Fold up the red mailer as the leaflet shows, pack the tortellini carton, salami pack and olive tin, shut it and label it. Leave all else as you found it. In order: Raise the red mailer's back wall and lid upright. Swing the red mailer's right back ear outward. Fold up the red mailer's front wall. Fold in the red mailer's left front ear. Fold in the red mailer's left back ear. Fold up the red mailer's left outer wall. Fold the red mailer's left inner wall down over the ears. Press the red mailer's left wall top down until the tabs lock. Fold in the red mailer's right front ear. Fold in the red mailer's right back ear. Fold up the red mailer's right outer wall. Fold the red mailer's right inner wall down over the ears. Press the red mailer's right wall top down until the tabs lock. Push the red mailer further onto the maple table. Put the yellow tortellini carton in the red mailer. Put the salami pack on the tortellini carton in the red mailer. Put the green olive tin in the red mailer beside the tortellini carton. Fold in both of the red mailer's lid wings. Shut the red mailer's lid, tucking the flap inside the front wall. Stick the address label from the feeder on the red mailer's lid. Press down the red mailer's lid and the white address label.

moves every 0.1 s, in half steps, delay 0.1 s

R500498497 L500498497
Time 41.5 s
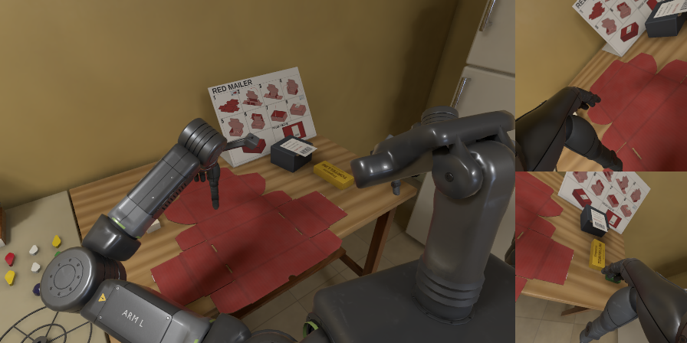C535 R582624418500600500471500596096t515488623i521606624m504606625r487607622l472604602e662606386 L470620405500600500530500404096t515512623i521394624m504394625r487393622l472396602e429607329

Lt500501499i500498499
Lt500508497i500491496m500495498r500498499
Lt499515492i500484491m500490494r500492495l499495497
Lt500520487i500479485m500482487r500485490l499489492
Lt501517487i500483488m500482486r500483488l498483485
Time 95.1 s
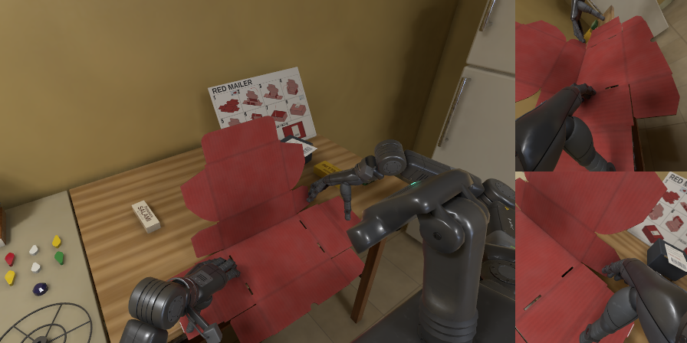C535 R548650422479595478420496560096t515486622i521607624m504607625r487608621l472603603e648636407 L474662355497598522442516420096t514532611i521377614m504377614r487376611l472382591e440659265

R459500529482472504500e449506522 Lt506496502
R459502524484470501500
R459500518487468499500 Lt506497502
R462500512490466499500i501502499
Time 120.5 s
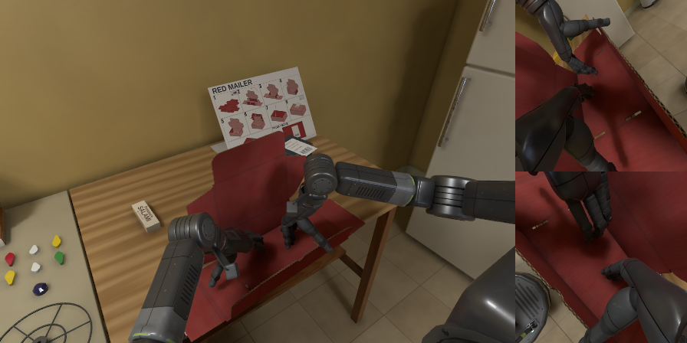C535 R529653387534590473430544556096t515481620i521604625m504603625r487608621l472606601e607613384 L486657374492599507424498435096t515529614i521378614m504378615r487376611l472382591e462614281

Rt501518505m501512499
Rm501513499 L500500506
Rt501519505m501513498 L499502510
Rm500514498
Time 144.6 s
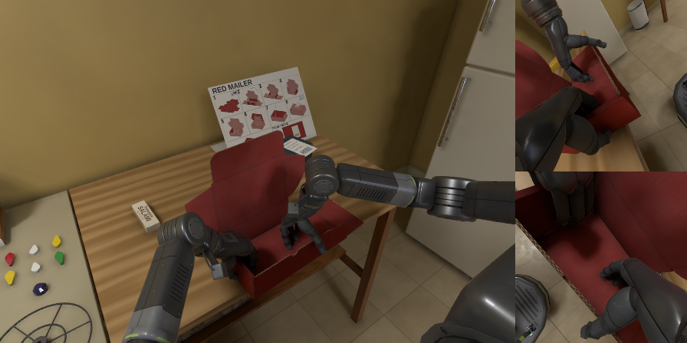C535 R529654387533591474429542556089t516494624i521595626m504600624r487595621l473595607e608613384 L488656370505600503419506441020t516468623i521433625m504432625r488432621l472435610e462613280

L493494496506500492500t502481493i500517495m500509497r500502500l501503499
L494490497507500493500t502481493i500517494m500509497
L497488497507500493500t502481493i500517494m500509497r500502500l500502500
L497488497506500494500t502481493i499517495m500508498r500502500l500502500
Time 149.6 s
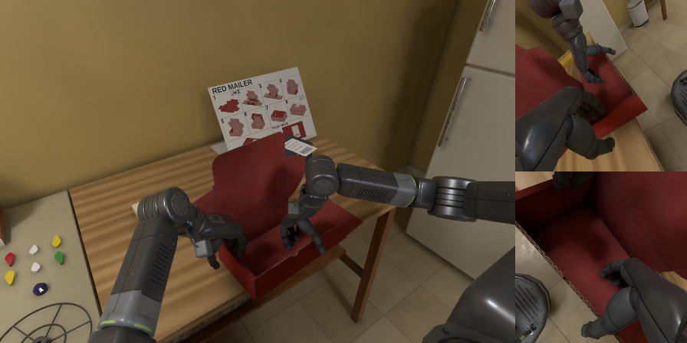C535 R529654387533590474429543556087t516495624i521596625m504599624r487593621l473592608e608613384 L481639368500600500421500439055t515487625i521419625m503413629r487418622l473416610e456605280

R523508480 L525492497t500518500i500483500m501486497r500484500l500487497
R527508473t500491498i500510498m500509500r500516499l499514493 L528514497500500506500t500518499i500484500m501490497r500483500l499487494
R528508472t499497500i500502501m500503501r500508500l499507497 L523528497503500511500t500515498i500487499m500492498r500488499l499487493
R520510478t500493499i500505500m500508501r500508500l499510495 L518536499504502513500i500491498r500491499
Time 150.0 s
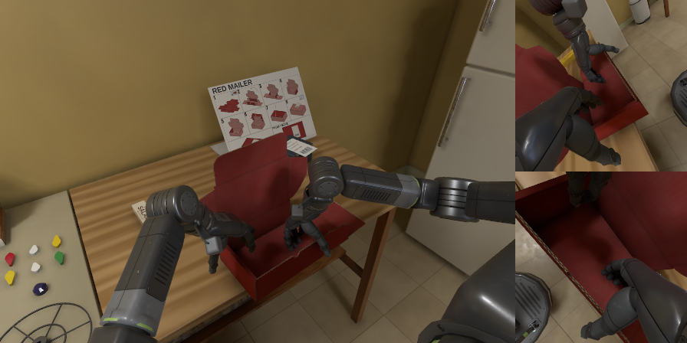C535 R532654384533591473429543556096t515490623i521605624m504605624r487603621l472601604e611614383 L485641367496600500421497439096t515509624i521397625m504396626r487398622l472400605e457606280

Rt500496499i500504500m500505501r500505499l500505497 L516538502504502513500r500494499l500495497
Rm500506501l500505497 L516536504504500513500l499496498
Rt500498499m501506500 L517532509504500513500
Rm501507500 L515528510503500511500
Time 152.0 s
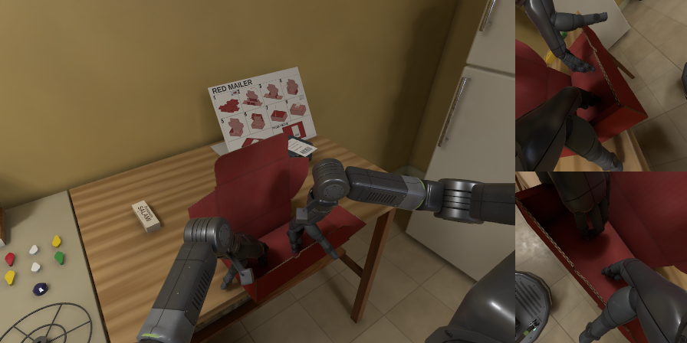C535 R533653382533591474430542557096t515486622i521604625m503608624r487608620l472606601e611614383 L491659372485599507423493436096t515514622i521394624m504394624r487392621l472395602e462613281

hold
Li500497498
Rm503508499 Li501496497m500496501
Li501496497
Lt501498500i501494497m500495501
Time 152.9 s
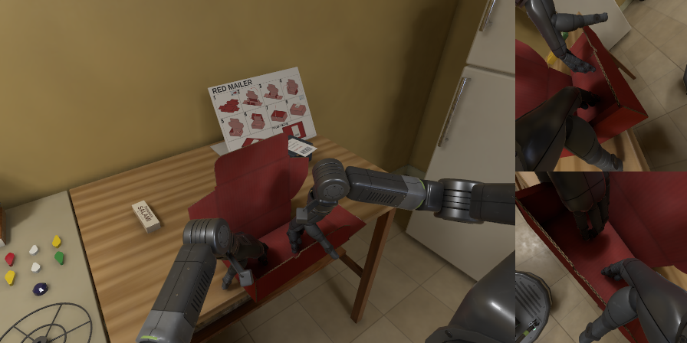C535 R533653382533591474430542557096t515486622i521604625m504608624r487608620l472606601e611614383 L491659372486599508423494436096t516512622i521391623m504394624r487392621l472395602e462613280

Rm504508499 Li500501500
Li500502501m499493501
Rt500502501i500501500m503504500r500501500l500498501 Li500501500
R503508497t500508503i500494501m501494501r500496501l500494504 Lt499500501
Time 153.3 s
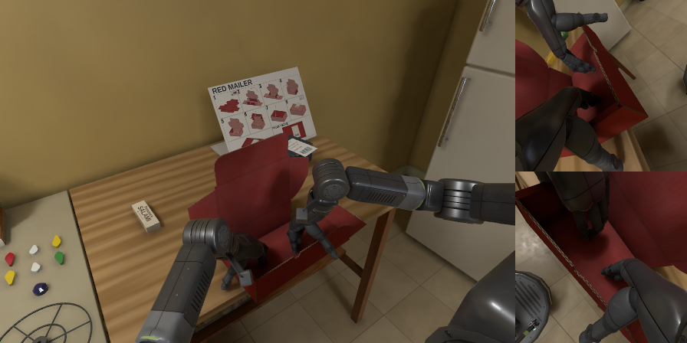C535 R533653382533591474430542557096t515486622i521604625m504608624r487609620l472605602e611614383 L491659372486599508423494436096t516514622i521393624m504394625r487392621l472395602e462613280

R501496499t500512502i500488501m500488501r500490501l500491505e496492507
R500488500t500511501i500488500r500490501l500490505 Lm499493500
R501480504t500510500i500490499m500490500r500489501l500491504 Lm499493500
R511484506501498504500t500511500i500490500m500489500r500488500l500490503 L501528499
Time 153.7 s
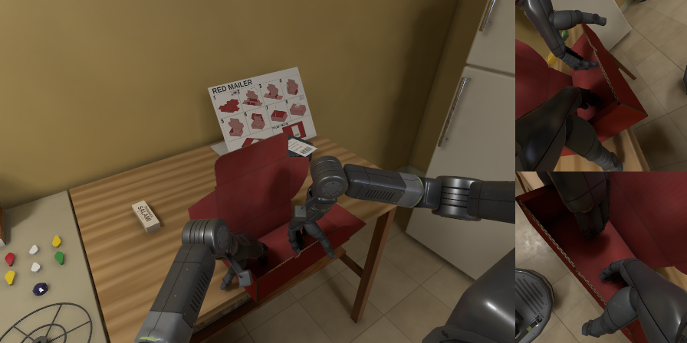C535 R533651382535589472430545556079t515500624i521590625m504596625r487597621l472593608e611613385 L490659372486599508423495436096t515514622i521393623m505392625r487392621l472395602e462614280

R523490509507496510500t500512500i500488500m500488500r500488500l500489501 Lm498493500
R531498514510494516500t500512500i500489500m500488500r500488500l500488500
R532504521513494518500t500511500i500495500m500488500r500488500l500496500
R534510526514494520500t500501500m500499500r500491500l500497500
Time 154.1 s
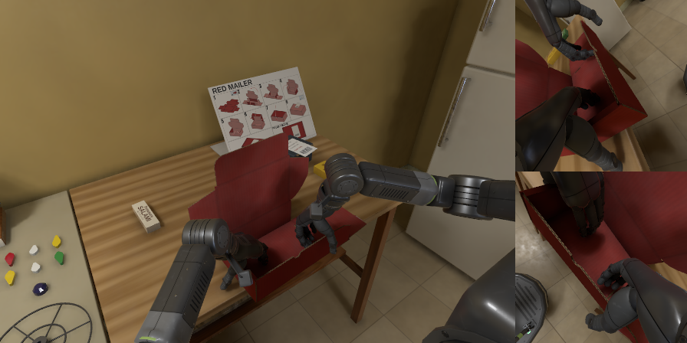C535 R539650384527594480424533556050t515514625i521577625m504581625r487581622l472580609e621613385 L490659372486599508423494436096t515514622i521393623m504393625r487392621l472395602e462614280

R534510526514492523500t500511498i500492499m500498499 Lt501499500
R532510527513492521500t500501500i500498500m500496500
R532512530513492521500t500505500i500496500m500497500l500499500
R534514531513492521500t500498500i500503500m500497500
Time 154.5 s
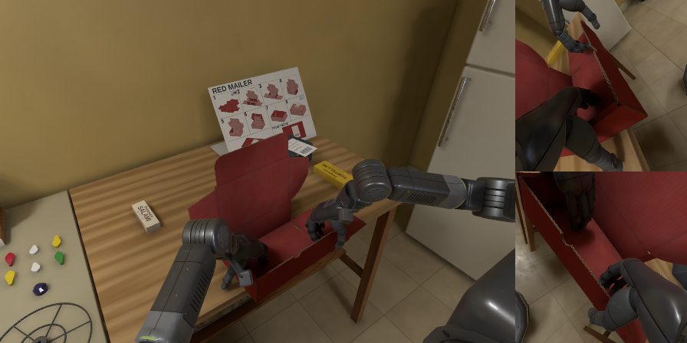C535 R545652390512599492417514554042t515519624i521574625m504577625r487577622l472579609e638613382 L491659372486599508423494436096t515513622i521393623m504393625r487392621l472395602e462614280

R532516533511492520500t500499500
R532516533513492518500 Lm498492500
R529516533511492517500 Lt500501500
R521510524507494513500
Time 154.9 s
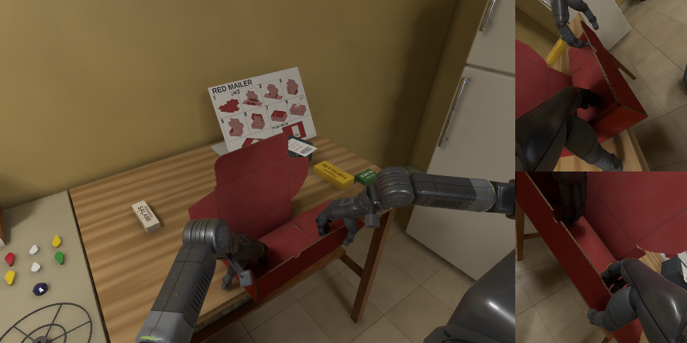C535 R552655396498600502413497549043t515518624i521576625m504576625r487577622l472578609e652611378 L491659372486599508423494436096t515513622i521393623m504393625r487392621l472395602e462614280

hold
R500502506 Lm499491500
hold
Lt500499500
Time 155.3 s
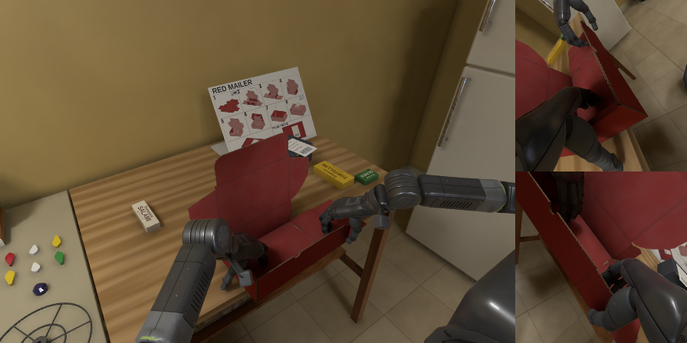C535 R553656397495600503412495548043t515518624i521576625m504576625r487577622l472578609e654610377 L491659372486599508423495436096t515514622i521393623m504393625r487392621l472395602e462614280

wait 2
R500502506
Lt500499500m498490499
R499502504
Lt500498500
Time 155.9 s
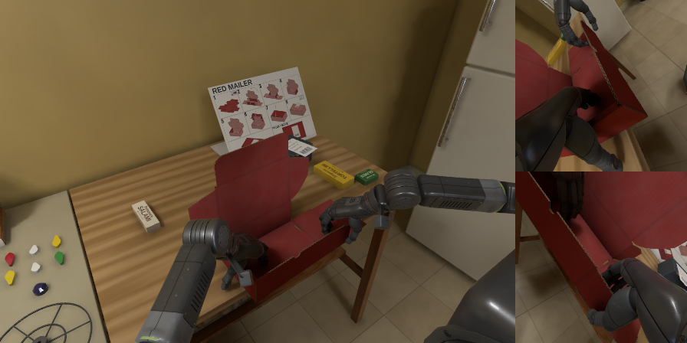C535 R553656398495600503412495548043t515518624i521576625m504576625r487577622l472578609e654610377 L491659372486599508423494436096t515512622i521393623m504393625r487392621l472395602e462614280

Lt500499501i500499500m499491500
R497502508 Lt500498501i500501500m500499500r500505501l500504502
R489502523500496500500 Lt500495502i500503501m500501501
R479502535500494500500 Lt500495501m500502501
R471500537500494500500 Lr500502500
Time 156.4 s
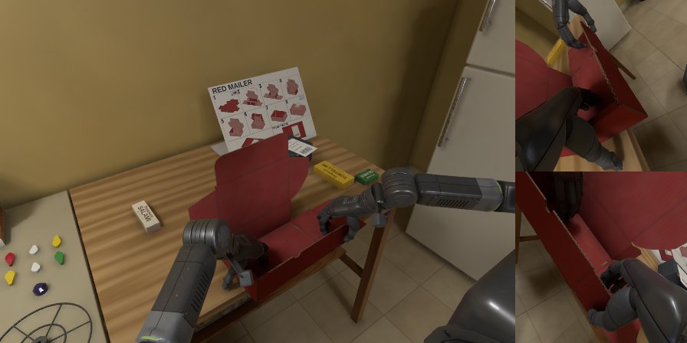C535 R550656401495600503411495546044t515517624i521576625m504576625r487577622l472578609e652610379 L491659372486599508423494436096t515509624i521394623m504393624r487396622l472399604e462614280

R469500531500492500500
R464500527500492500500 Lt500501500
R459502521499492501500t499502500 Lt500502499i500501500
R450502510497490500500t499503500 Lt500503499i500499500m500500501
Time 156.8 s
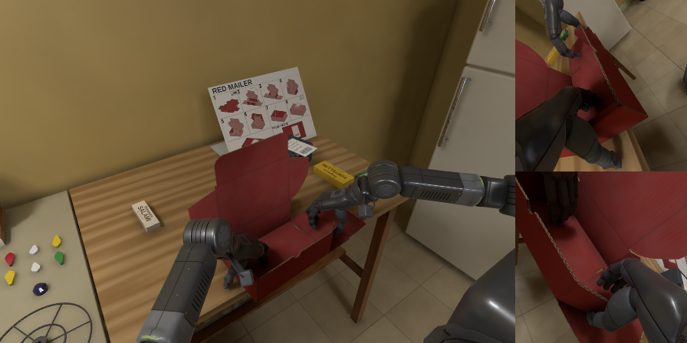C535 R543656406495600502409495541045t516516624i521576625m504576625r487577622l472578609e644611382 L491659372486599508423494436096t515510623i521394624m504394624r487398621l472399604e462614280

R443500500496488501500 Lt500502499
R441500488494484503500t499504500 Lt499502500
R445502478494480503500 Lt500498501i500501500
R451500470494474503500 Lt500494502i500502501m500501502
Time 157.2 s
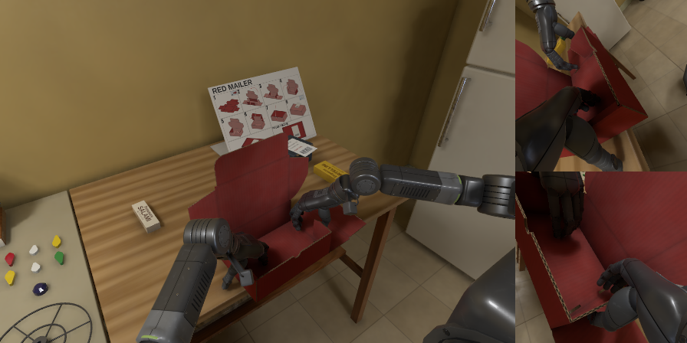C535 R531656404494600498405495530043t514518625i521576625m504576625r487577622l472578609e634612384 L491659372486599508423494436096t515513622i521393624m504394623r487398621l472399604e462614280

R456500462493468501500e463492511 Lm500502502
R465500456493466501500
R473500453493468501500t502502499
R485502448494476500500 Lt500499500
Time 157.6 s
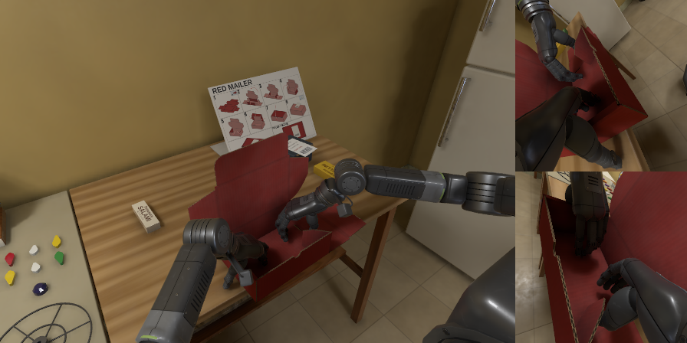C535 R524656395494600492401495509042t513519624i521576625m504576625r487577622l472578609e628611386 L491659372486599508423494436096t515508624i521394624m504394623r487398621l472399604e462614280

R495500452496484501500t502501500 Lt500501500i500501500m500501502
R499500470 Lt500502500i500500499
R508502500497502500500t501499500 Lt500503499
R534502534492516500500t501499500 Li500498499m500500501
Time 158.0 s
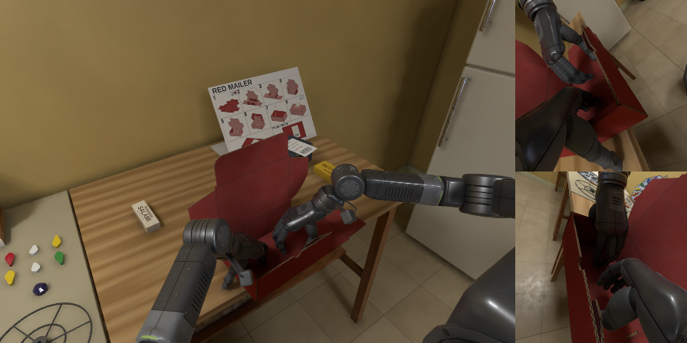C535 R523656387495599489400494500041t515520624i521576625m504576625r487577622l472578609e627612385 L491659372486599508423495436096t516512623i521395624m504393624r487398621l472399604e462614280

R558502561484528501500t501498500
R570500571480532503500 Lt499500500
R570500571480532503500 Lt499501500
R566500573482532501500t499499500
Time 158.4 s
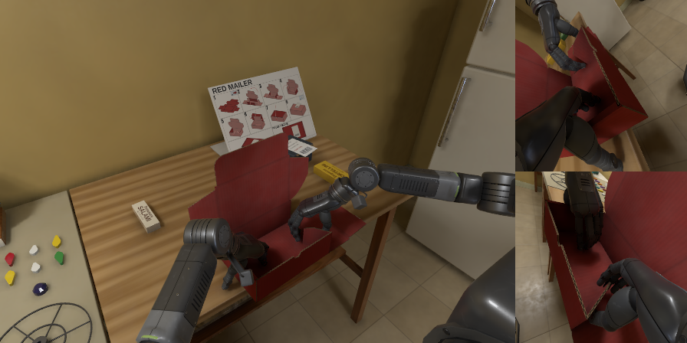C535 R537656400489597478403494522043t516519624i521576625m504576625r487577622l472578609e639610384 L491659372486599508423494436096t515514622i520395624m504394623r487398621l472399604e462614280

R555502578483530503500
R528500591484524507500 Li501497499
R502502602484518510500 Lm500500502
R485500607486516511500
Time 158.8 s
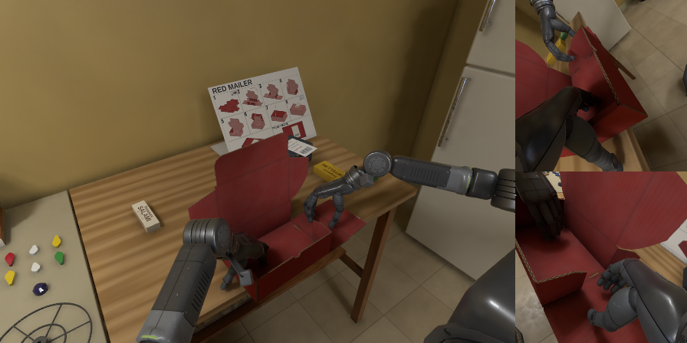C535 R543656418480593469409494541043t515518624i521576625m504576625r487577622l472578609e641609384 L491659372486599508423494436096t515515622i521394624m504393623r487398621l472399604e462614280

R475500606490514510500 Li500499499
R463502602496512510500
R460504585499508507500
R474502548500504503500
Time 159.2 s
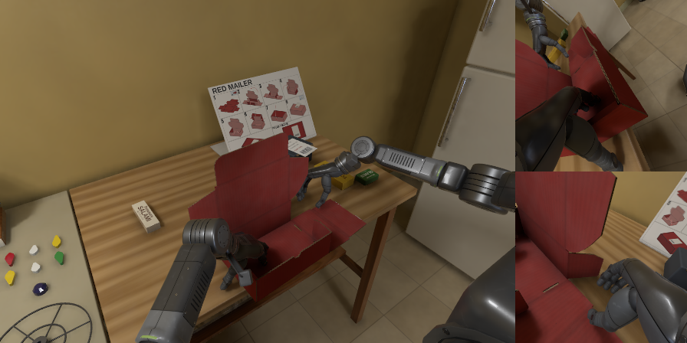C535 R538656437471590466413490548043t515518624i521576625m504576625r487577622l472578609e628609387 L491659372486599508423494436096t515515622i521394624m504393623r487398621l472399604e462614280

R491502517500502500500
R501502504
hold
hold
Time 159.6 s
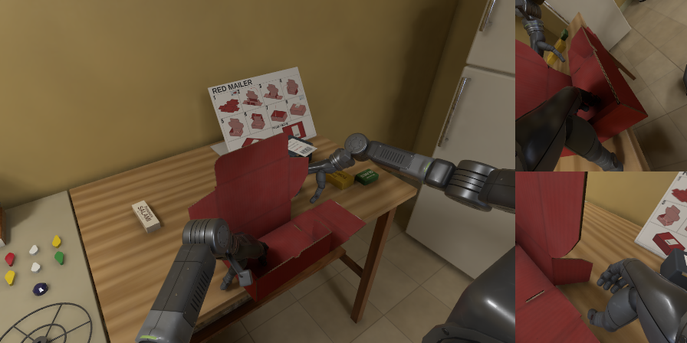C535 R536656440470589466414490549043t515518624i521576625m504576625r487577622l472578609e621608388 L491659372486599508423494436096t515515622i521395624m504393624r487398621l472399604e462614280

R472500500t500498500i500502500m500501500r500502500l500502500
R445500495t500492500i500507500m500507500r500507500l500507500
R441500483t500491500i500509500m500508500r500508500l500509500e467496501
R459500473501502499500r500506500
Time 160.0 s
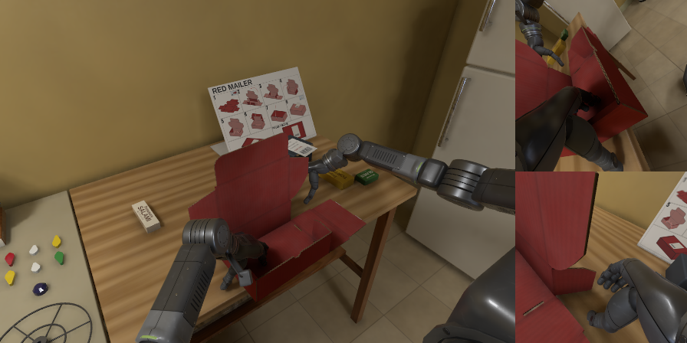C535 R527656438470589466413490549055t515512624i521582625m504582625r487582622l472585609e615607389 L491659372487599508423495436096t515515622i521395624m504393624r487398621l472399604e462614280

R495500469
R526502469500500500500 Lt500499500
R543500480496496496500
R545500492493496490500
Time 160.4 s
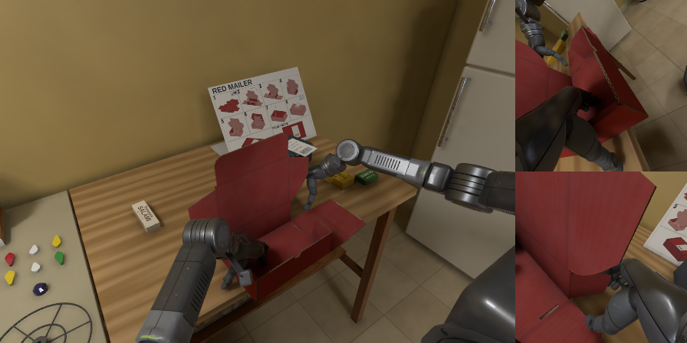C535 R529656432471590467414490549061t515509624i521585625m504584625r487585622l472588609e620609388 L491659372486599508423495436096t515514622i521395624m504394624r487398621l472399604e462614280

R541500490492502489500
R538502485494510489500 Lt500495502i500503501m500505502r500502500l500501501
R536502476496520493500 Lt500493503r500507500l500505503
R533500471497524497500
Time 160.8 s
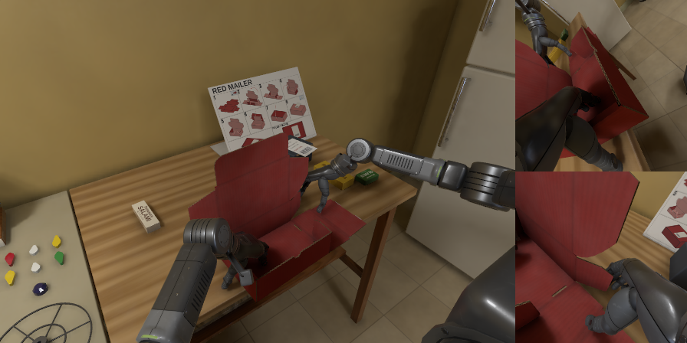C535 R538656429476590464417500555061t515509624i521585625m504585625r487585622l472588609e632608387 L491659372486599508423495436096t515513623i521396625m504395624r487400621l472400605e462614280

R530500465499518499500
R527500462500512500500e555494488
R521500462500508500500i500499500
R516500459500506500500
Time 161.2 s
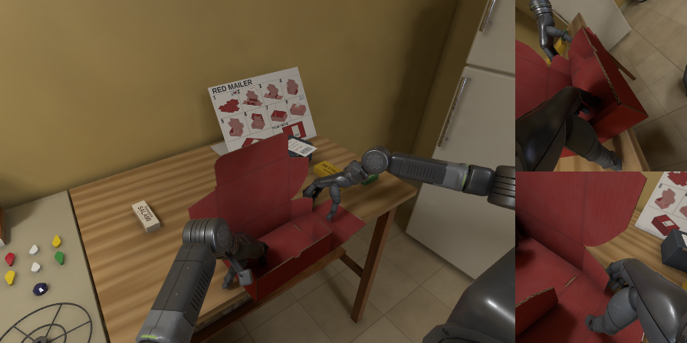C535 R544656421472590467423500564061t515509624i521586625m504585625r487585622l472588609e645607384 L491659372487599508423495436096t515511623i520396625m504394624r487404621l472404606e462614280

R505502453500506500500i501498500
R493500450500506500500
R481502446503506500500
R472504449506508503500i500498501
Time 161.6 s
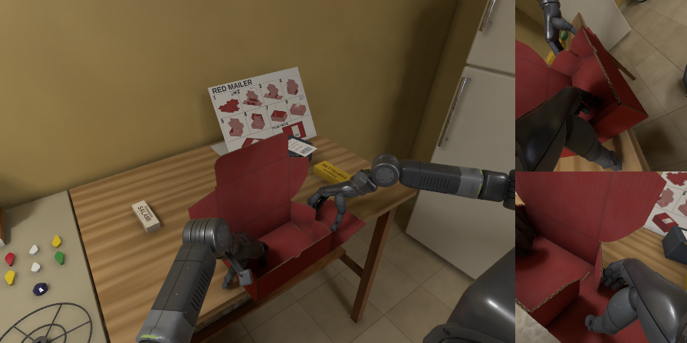C535 R543656410471591470426499568061t515509624i521585625m504584625r487585622l472588609e649609381 L491659372487599508423495436096t515511623i520396625m504394624r487404621l472404606e462614280

R459504450506508506500
R452502457506508506500
R445502470506506503500
R441502480506506503500
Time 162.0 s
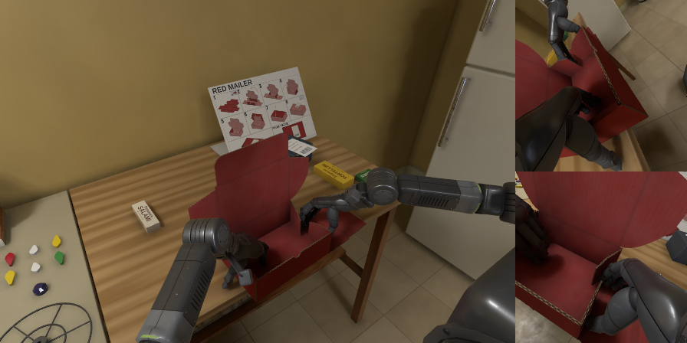C535 R534656401466591476431493572060t514509624i521583626m504584625r487585622l472588609e644616378 L491659372487599508423495436096t515511623i520396625m504394624r487404621l472404606e462614280

R436504495506506503500
R441504505503504503500t502500501i500501500
R462502507501502501500
R486500506i500501499m500501500
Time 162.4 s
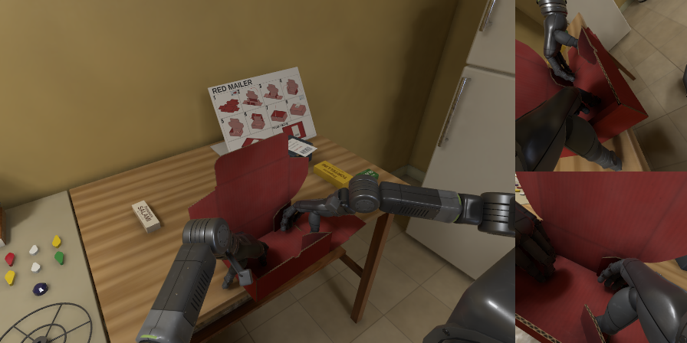C535 R523657400464591480433490574060t515509625i521584626m504583625r487585622l472588609e634620377 L491659372487599508423495436096t515510624i520396625m503394624r487404621l472404606e462614280

hold
R503500506501500499500t501500500m500503501
R530496513507504496500i500501500
R559494520513510493500
